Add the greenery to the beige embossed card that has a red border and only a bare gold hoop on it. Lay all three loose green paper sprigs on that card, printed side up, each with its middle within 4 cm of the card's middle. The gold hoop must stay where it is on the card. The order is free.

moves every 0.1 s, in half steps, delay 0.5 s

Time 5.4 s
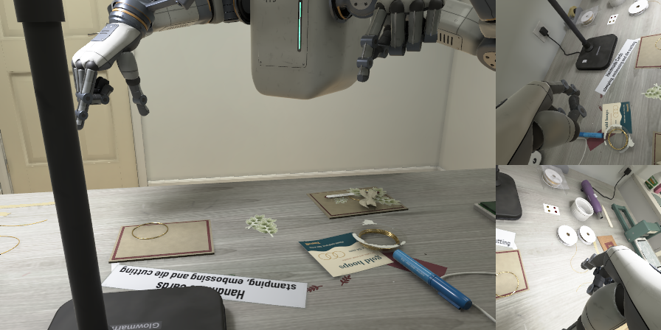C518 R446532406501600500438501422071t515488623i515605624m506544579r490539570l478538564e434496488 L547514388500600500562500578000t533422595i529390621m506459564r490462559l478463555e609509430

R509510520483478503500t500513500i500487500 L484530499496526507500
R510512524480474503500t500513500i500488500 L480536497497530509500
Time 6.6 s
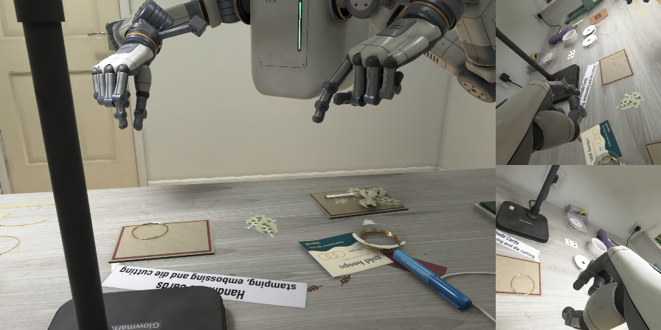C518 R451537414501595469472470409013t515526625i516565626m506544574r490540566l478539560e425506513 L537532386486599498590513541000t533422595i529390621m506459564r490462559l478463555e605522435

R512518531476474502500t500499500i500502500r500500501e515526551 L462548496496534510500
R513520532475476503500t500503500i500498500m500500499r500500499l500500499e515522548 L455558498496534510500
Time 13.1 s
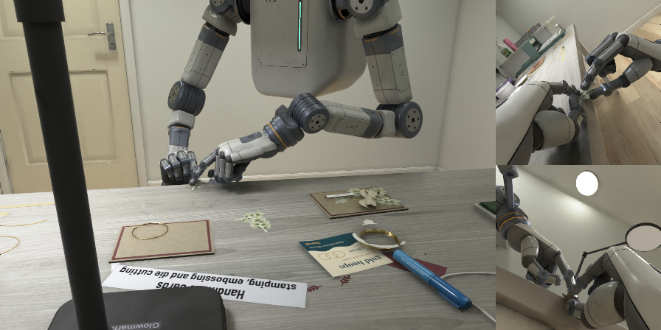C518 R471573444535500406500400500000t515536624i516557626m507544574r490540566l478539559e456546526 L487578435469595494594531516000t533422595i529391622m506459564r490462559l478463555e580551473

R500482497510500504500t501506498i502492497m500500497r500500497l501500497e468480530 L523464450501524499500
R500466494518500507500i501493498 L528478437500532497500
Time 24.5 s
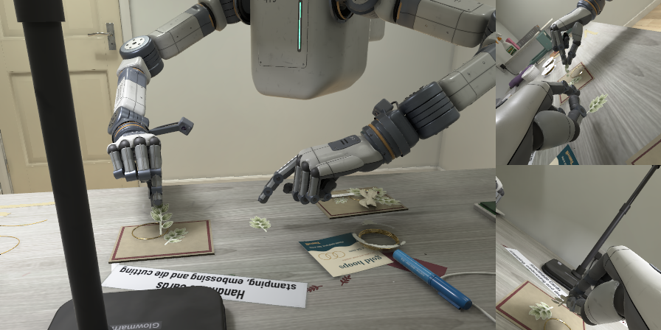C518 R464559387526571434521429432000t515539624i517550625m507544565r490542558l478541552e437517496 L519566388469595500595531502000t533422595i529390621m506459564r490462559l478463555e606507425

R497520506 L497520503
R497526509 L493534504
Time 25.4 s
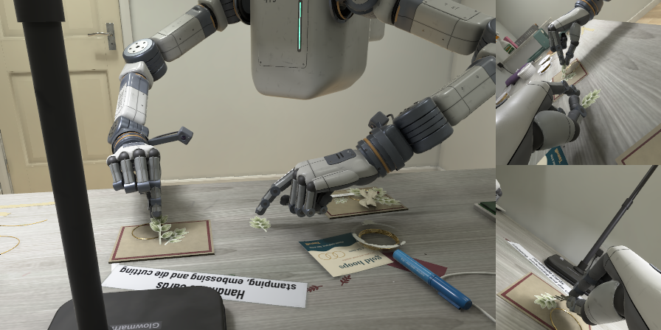C518 R464564388525571434521429433000t515539624i517550625m507544565r490542558l478541552e439519495 L517572389469595500595531502000t533422595i529390621m506459564r490462559l478463555e604512426

R501496496t501493499i498518501m500499504r500500502l500500502 L471508547i500505502
R501496499i498517501m500500506l500500503 L461508563i500506502
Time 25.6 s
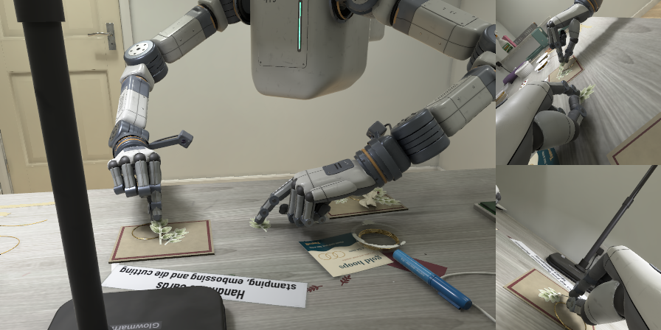C518 R463566389525571434521429433000t515539625i517550625m507544565r490542558l478541552e439520495 L517576389469595500595531502000t533422595i529390621m506459564r490462559l478463555e603514426

R497494509t500499500i499506498m500500506r500498506l501498505 L454508573i500507502
R492490523t500500501i500501499m500500505l500498504 L451508576500502497500i501507503
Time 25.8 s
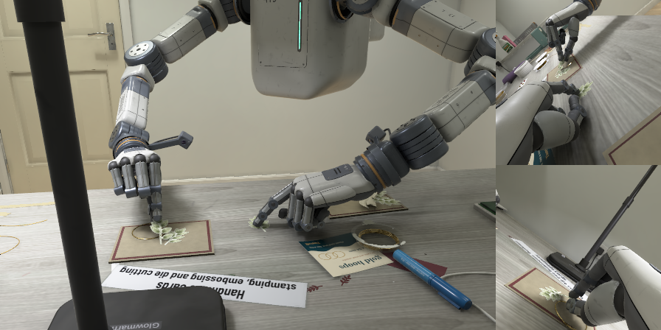C518 R463566389525571434521429433000t514536625i517549625m507544565r490542558l478541552e439520495 L517577389468595500595532502000t533422595i529387620m506459564r490462559l478463555e602516427

R491482541r500499505l500498503 L450508580
R495474557497498500500l500500502 L449510581i502507503
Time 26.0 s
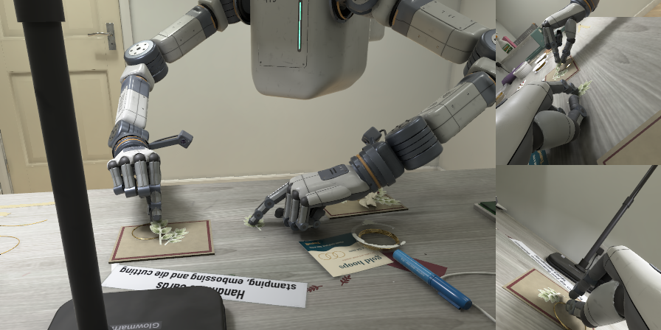C518 R463566388525571434521429432000t515534624i516552626m507544565r490542558l478541552e439520495 L514577392468595500595532503000t533422595i529386620m506459564r490462559l478463555e602516427

R508468575494498500500 L449510581501504496500i502509503
R521468587492498500500m500500501 L450510577
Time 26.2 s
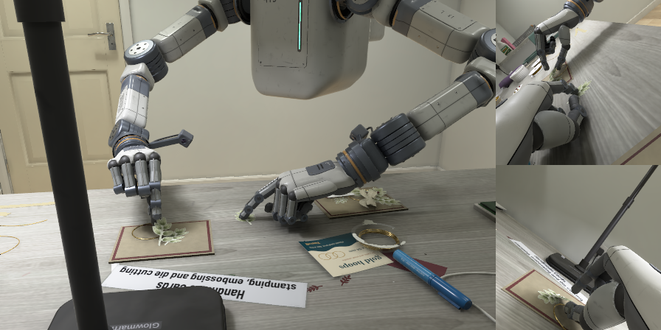C518 R464565388525571434521429432008t515530624i515563626m507544569r490542559l478541554e439520495 L511577397468595499595532503000t533422595i528386620m506459564r490462559l478463555e602516427

R522476597486498497500l500500501 L456510571i502509503
R520490600480498495500 L464510560499500496500i503509503
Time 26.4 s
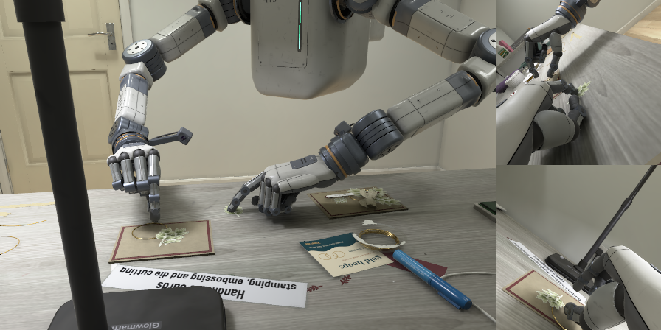C518 R463564390525571434521429432008t515531624i515563625m507544572r490540563l479540557e437519497 L505577405468595499595532503000t533422595i527387620m506459564r490462559l478463555e601516426

R511504603474498492500 L471510547
R505516600469498489500t500500499e514512580 L482510533i502509503
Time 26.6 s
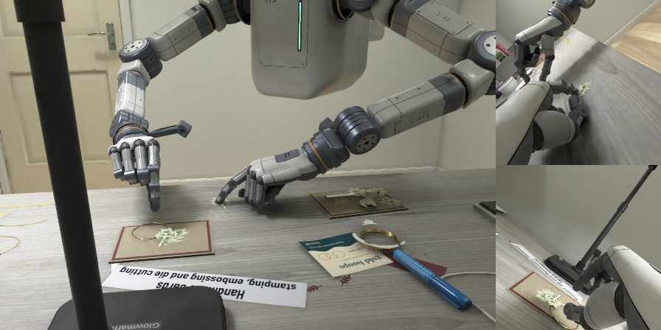C518 R462561397525570434522429433008t515530625i515564625m507543573r490540565l478539558e433519504 L499578413467595499594533503000t533422595i527387620m506459564r490462559l478463555e599518425

R503524595467498488500 L492512517
R500530592466498486500
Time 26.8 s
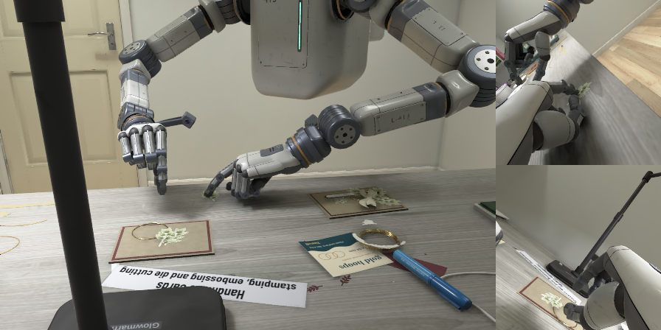C518 R464558406525568432522427435008t515530625i515564625m507543574r490540566l479539559e431521515 L494578421467594500594533502000t533422595i528388620m506459564r490462559l478463555e596524428

R501534582466498486500 Li499509503
R501538568467498488500
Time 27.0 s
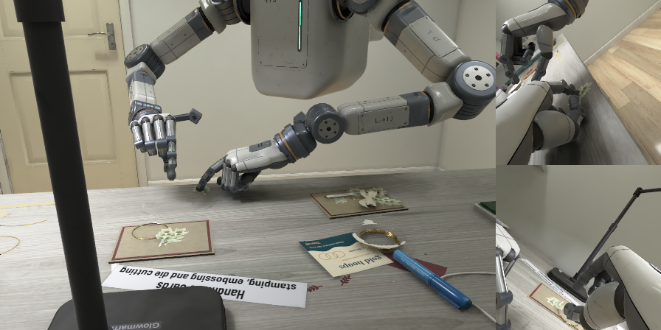C518 R466556417527563427521422441008t515530625i515564625m507543574r490540566l478539560e431524527 L489578427467594499594533502000t533422595i529389621m506459564r490462559l478463555e594530432

R499542547467498488500 Li498509503
R499546533466498486500
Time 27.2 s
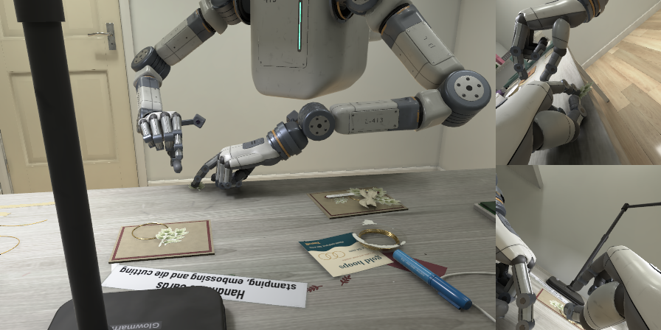C518 R466558430529551419518414452008t515530624i515564625m507543574r490540566l478539560e434526539 L487578431467594499594533502000t533422595i531390621m506459564r490462559l478463555e592534434

R502546518469498486500 Li498509504
R502544510474498489500
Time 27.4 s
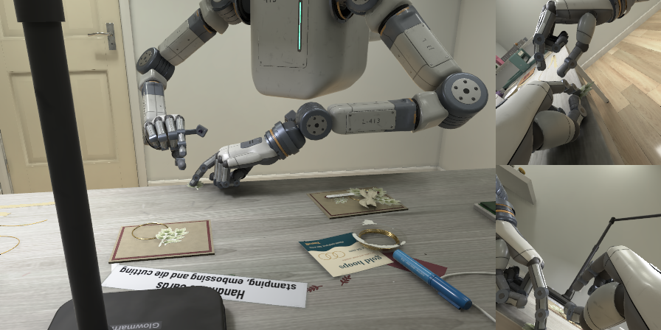C518 R466560440531539413513408464008t515530624i515564625m507543574r490540566l478539560e436528543 L486578431467594499594533502000t533422595i531390621m506459564r490462559l478463555e592534434

R503532503482498493500
R503520500487500496500 Li498509503
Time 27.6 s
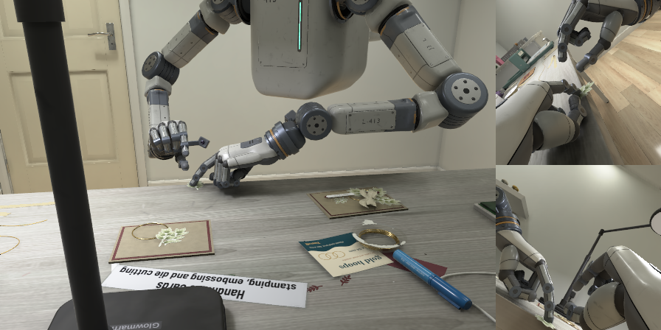C518 R466563445532530410511405472008t515530624i515564625m507543574r490540566l478539560e438530543 L486578431466594499594534502000t533422595i531390621m506459564r490462559l478463555e592534434

R501510499
R500504500
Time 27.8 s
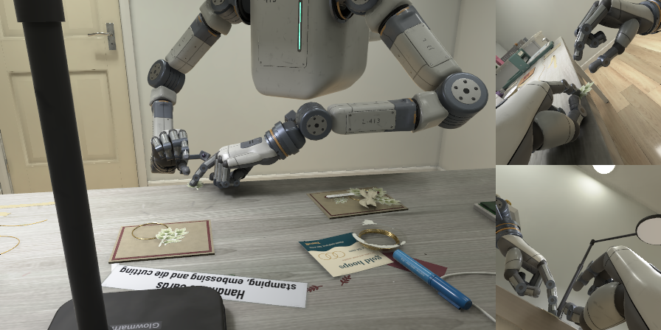C518 R466567448534517407506401484008t515530624i515564625m507543574r490540566l478539560e442535540 L486578431466594499594534502000t533422595i530390621m506459564r490462559l478463555e592534434

L504512499
Li498508502
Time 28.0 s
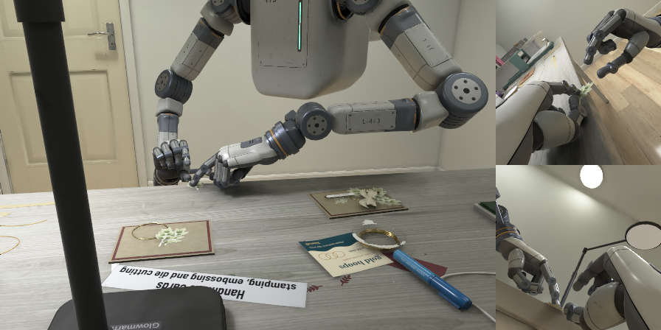C518 R466571450534506406502400494008t515530624i515564625m507543574r490540566l478539560e448541534 L486578431466594499594534502000t533422595i530390622m506459564r490462559l478463555e592534434

hold
R503500491
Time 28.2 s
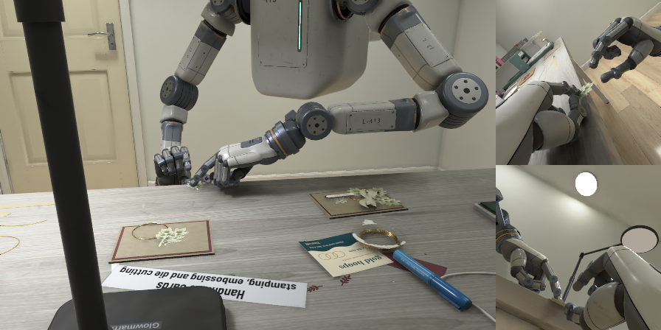C518 R466573450534500406500400500008t515530624i515564625m507543574r490540566l478539560e452544528 L486577431466594499594534502000t533422595i529390622m506459564r490462559l478463555e592534434

R507500484
R511500477
R512500473t500504500i500495500
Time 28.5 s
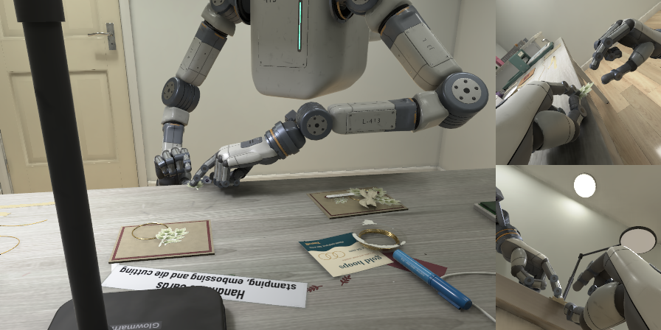C518 R466573450534500406500400500008t515530624i515564625m507543574r490540566l478539560e452544528 L486578431466594499594534502000t533422595i529390621m506459564r490462559l478463555e592534434

R510500473 Li498509503
R504500482i501495500
R503500491t500503500i501495500
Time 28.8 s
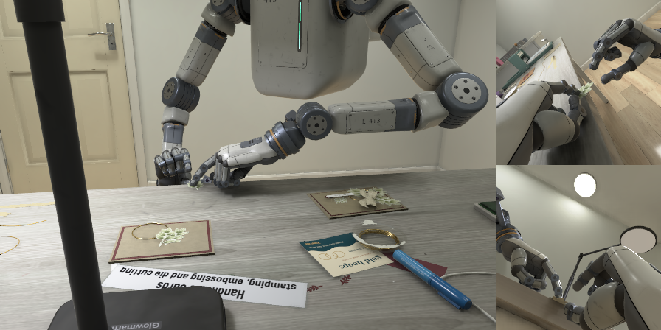C518 R467573449534500406500400500008t515530624i515564625m507543574r490540566l478539560e453544527 L486578431467594499594533502000t533422595i529390621m506459564r490462559l478463555e592534434

Rt500503500i501495500
Rt499503500i500495500
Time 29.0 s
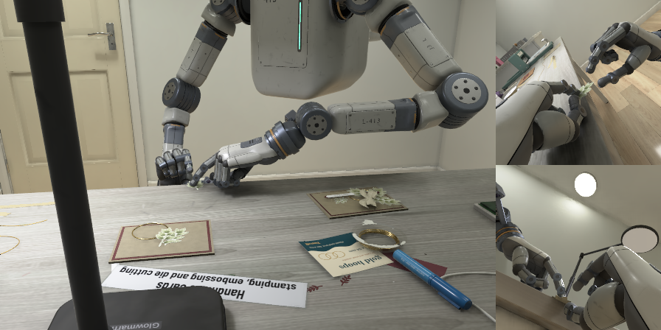C518 R468573446534500406500400500008t515530624i515564625m507543574r490540566l478539560e454545526 L486578431467594499594533502000t533422595i529390621m506459564r490462559l478463555e592534434

R500502500t499503501i500495500 L504510499
Rt500504500 L504500499
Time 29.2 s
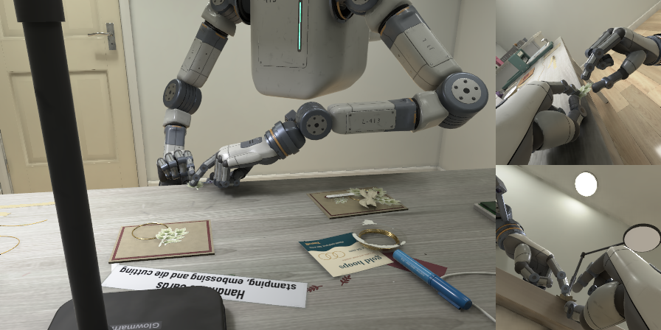C518 R469573444534500406500400500004t515533624i516560626m507543574r490540566l478539560e454545525 L486578431467594499594533502000t533422595i529390621m506459564r490462559l478463555e592534434

R499500499t500505500 L507488496i499510503
R499494499504500501500t500502499i500497499 L515468484
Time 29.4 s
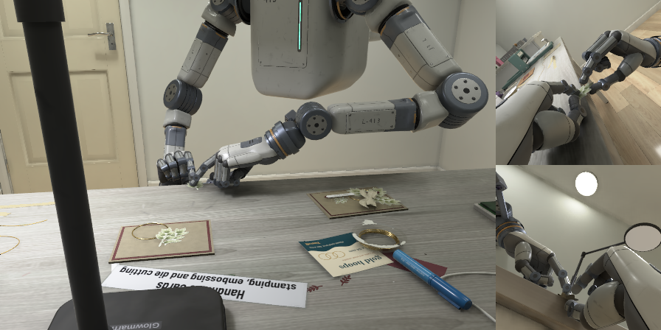C518 R469573443534500406500400500000t515535624i516557626m507543574r490540566l478539560e454545524 L486578431467594499594533502000t533422595i529390621m506459564r490462559l478463555e592534434

R500484497509500503500t500505498i501493498m500500498r500500499l501500499 L527452473
R500470497516500504500t501507497i502491497m500500497r500500497l501500497 L539454463501500499500i501496499
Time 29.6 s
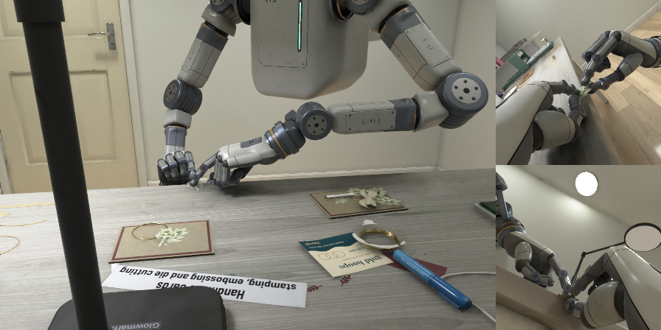C518 R469573443534500406500400500000t515536624i516554626m507543574r490540566l478539560e454545524 L486578431467594499594533502000t533422595i529390621m506459564r490462559l478463555e592534434

R500458492523500508500m500500497 L546466456i501492498
R500452483528500511500m500500497r500500497l500500497 L536478463i501492498
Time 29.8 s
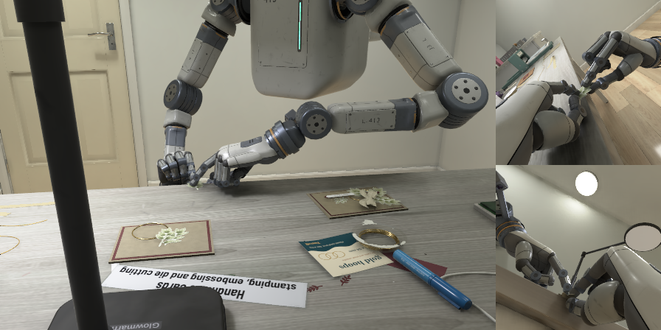C518 R469573443534500406500400500000t515538625i516552626m507543574r490540566l478539560e454545524 L486577431467594499594533502000t533422595i528391622m506459564r490462559l478463555e592534434

R501452473531500511500i501494498m500500497r500500497 L522488477
R500458458533500510500i500494498m500500497l500500498 L511494489
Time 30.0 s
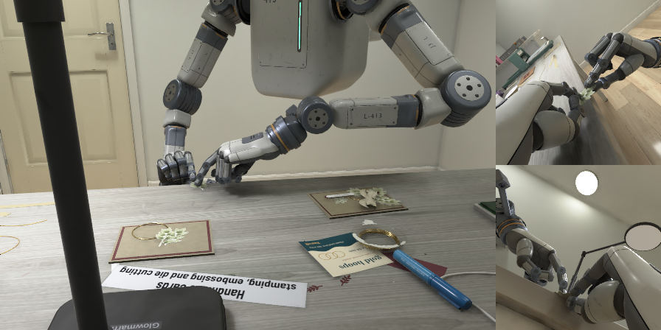C518 R469573443534502406501400498000t515539624i517552626m507543574r490540566l478539560e452544527 L489573429469595499595531502000t533422595i528399624m506459564r490462559l478463555e595529431

R498466448534500508500m500500497r500500497l500501498
R498470442534502508500
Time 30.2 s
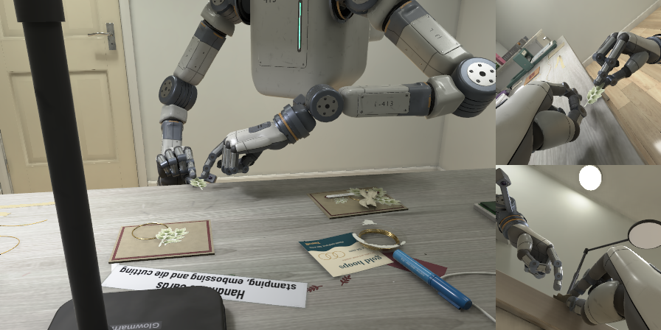C518 R469570442534507406502400493000t515539624i517551625m507544572r490540565l479539558e449542530 L492569426469595499595531502000t533422595i528398624m506459564r490462559l478463555e597526429

R498472436534502508500m500500497r499501498l500501498
R498474425533500507500
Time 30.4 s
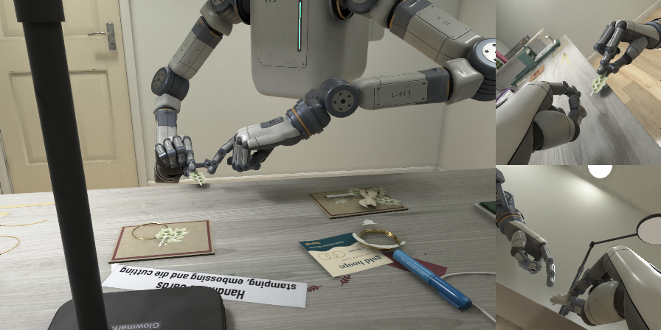C518 R469566441534518408506402483000t515539624i518550625m507544571r491540563l479539557e443537536 L496566422469595500595531502000t533422595i529392622m506459564r490462559l478463555e600519427

R496478415533500507500
R496492407527502507500m500501499r500501499
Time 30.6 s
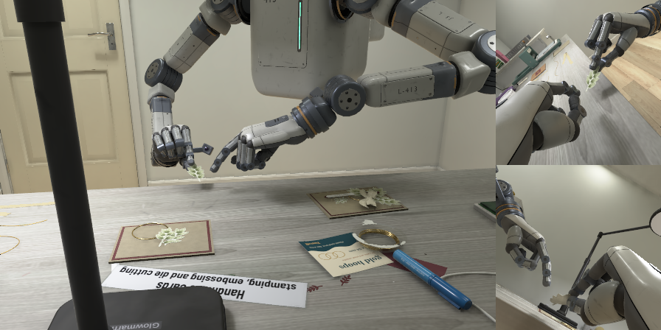C518 R469561437533531411510405471000t515540624i517550625m507544569r491540561l479539555e439532538 L498565421469595500595531502000t533422595i529390622m506459564r490462559l478463555e601516426

R495504400520502505500
R495512394513502504500
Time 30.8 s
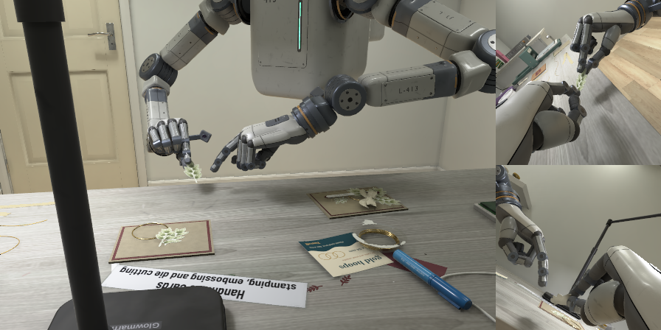C518 R469559430532543416512410459000t515539624i517550625m507544567r491540559l479540554e436529537 L498565421469595500595531502000t533422595i529390622m506459564r490462559l478463555e601516426

R495518397509500503500
R496520407507500501500
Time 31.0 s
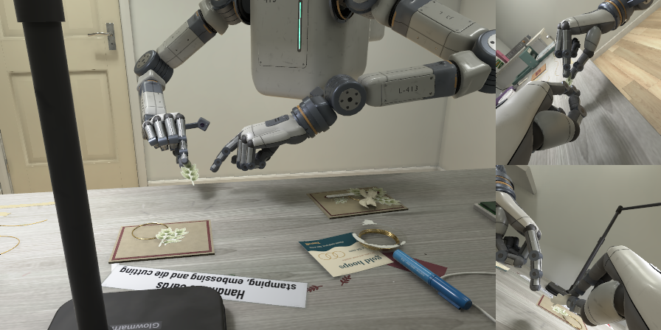C518 R468556423531554422515416448000t515539624i517550625m507544565r490541558l478541553e434527533 L498565421469595500595531502000t533422595i529390622m506459564r490462559l478463555e601516426

R495516419506502503500
R496510441
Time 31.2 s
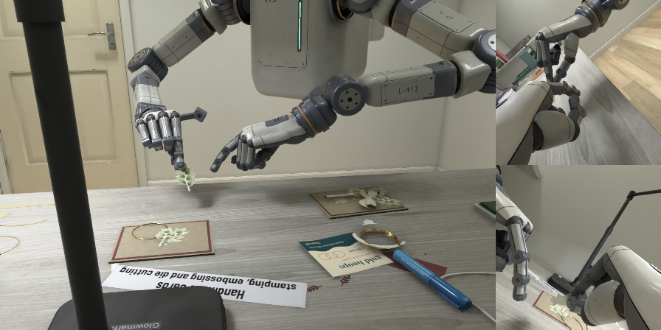C518 R468555413529563428517422439000t515539624i517550625m507544565r490541558l478541553e432525524 L498565421469595500595531502000t533422595i529390622m506459564r490462559l478463555e601516426

R498506462501500501500
R497504483
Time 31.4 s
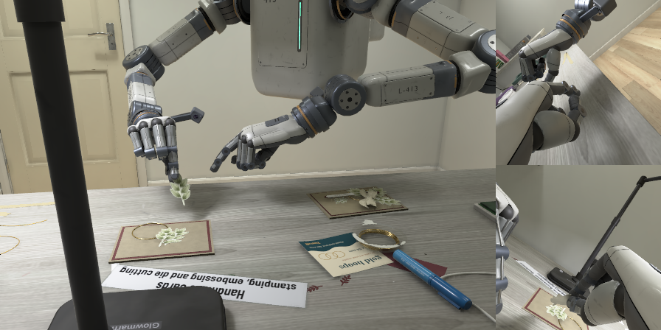C518 R468556402528567431518426435000t515539624i517550625m507545564r490542558l478541553e433523512 L498565421469595500595531502000t533422595i529390622m506459564r490462559l478463555e601516426

hold
R500502500
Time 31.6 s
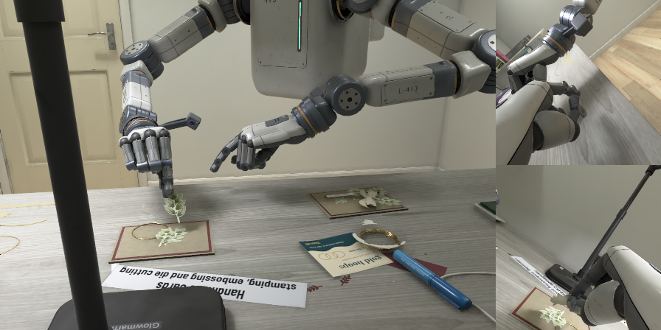C518 R467558391528569433518428433000t515539624i517550625m507545564r490542558l478541553e436520500 L498565421469595500595531502000t533422595i529390622m506459564r490462559l478463555e601516426

hold
R500502500
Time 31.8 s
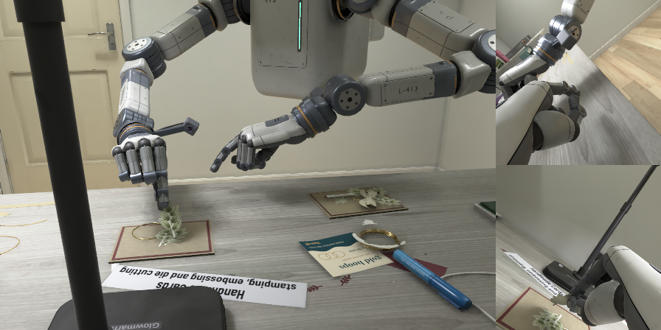C518 R467559385527570434518429432000t515539624i517550625m507545564r490542558l478541553e439517493 L498565421469595500595531502000t533422595i529390622m506459564r490462559l478463555e601516426

R500510503
R500518506
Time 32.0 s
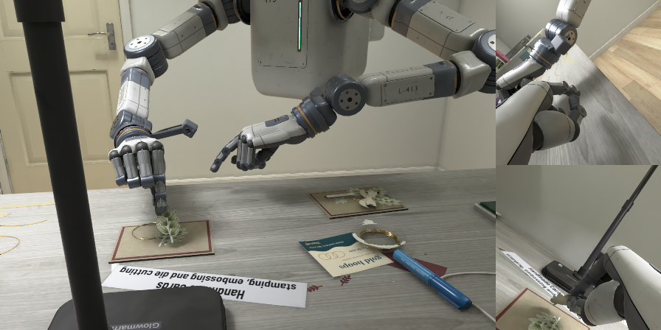C518 R467560382527571434519429432000t515539624i517550625m507545564r490542558l478541553e441516490 L498565421469595500595531502000t533422595i529390622m506459564r490462559l478463555e601516426

R499524507
R497524509
R497522511
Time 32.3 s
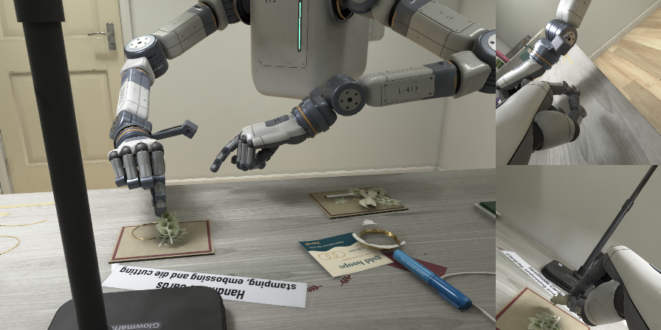C518 R467560382527570434519429432000t515539624i517550625m507545564r490542558l478541553e441517490 L498565421469595500595531502000t533422595i529390622m506459564r490462559l478463555e601516426

R497516509t501505499i501495499
Rt500502500i500498500
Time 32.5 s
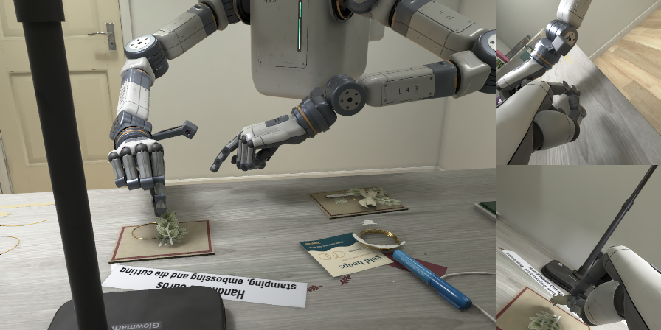C518 R467561383527570434519429432000t515539624i517550625m507545564r490542558l478541553e441518490 L498565421469595500595531502000t533422595i529390622m506459564r490462559l478463555e601516426

R500498497t500500499i500501500
R501494496t500498499i499503500
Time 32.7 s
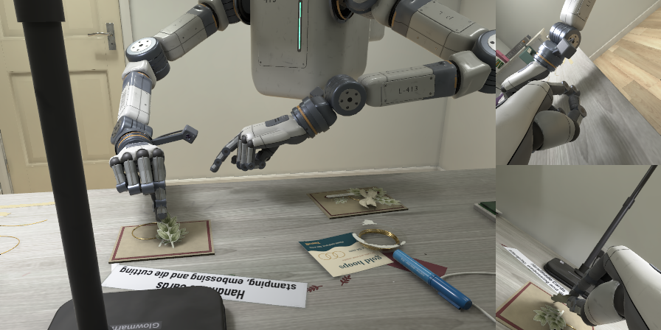C518 R466563383527570434519429432000t515539624i517550625m507545564r490542558l478541553e442518490 L498565421469595500595531502000t533422595i529390622m506459564r490462559l478463555e601516426

R503494494t500496499i499505500
Rt500492500i498511500m500499504r500500503l500500502
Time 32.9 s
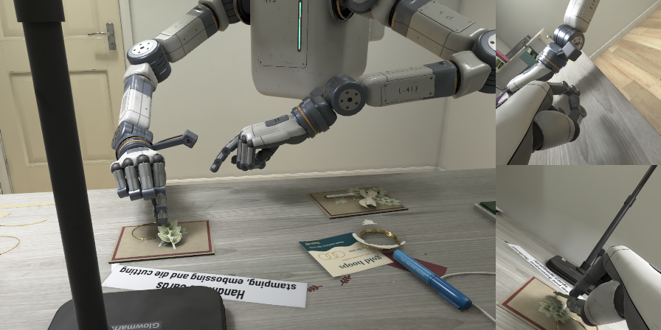C518 R466565384527570434519429432000t515539624i517550625m507545564r490542558l478541553e442520491 L498565421469595500595531502000t533422595i529390622m506459564r490462559l478463555e601516426

R500498500t500495500i499509500m500500504r500500504
R496494507t500500501i499505500m500500503r500499503l501497503
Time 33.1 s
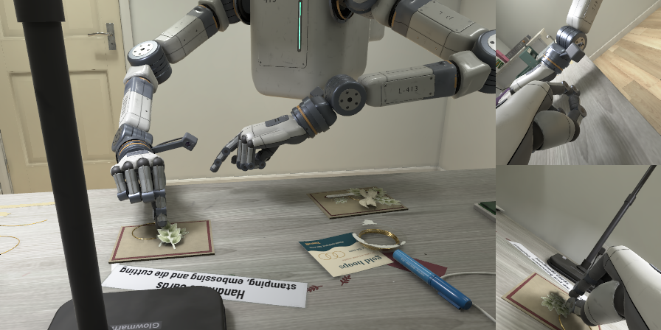C518 R466566385527570434519429432000t515537625i517550625m507545564r490542558l478541553e442520491 L498565421469595500595531502000t533422595i529390622m506459564r490462559l478463555e601516426

R492490517t500496500i499507500m500500502r500500502l501498503
R486482534t500488500i499513500m500500502r500500502l501499503
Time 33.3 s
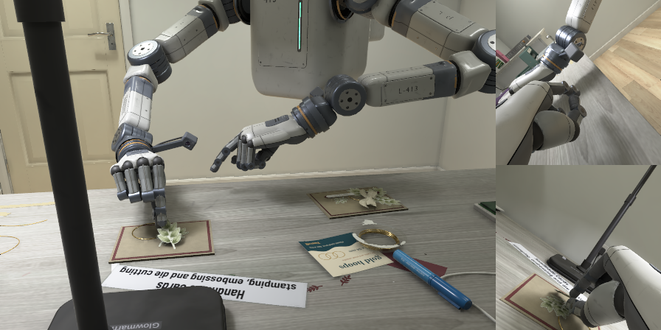C518 R466566384527570434519429432000t515537624i517552625m507545564r490542558l478541553e442520491 L498565421469595500595531502000t533422595i529390622m506459564r490462559l478463555e601516426

R479472547i500512500m499500502r500500502
R471456555m499500502r500500502l500500502
